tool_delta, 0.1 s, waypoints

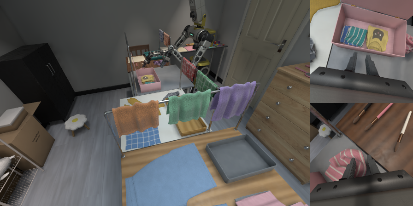R -202 743 1725, -56 81 18, 40 7 92, 35. L 37 594 1354, -51 85 -10, -20 0 98, 26. Base. Camera 1583, -4 64 77, 100 6 0

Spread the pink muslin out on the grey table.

R495501518502501502500 L501500500 B501500500
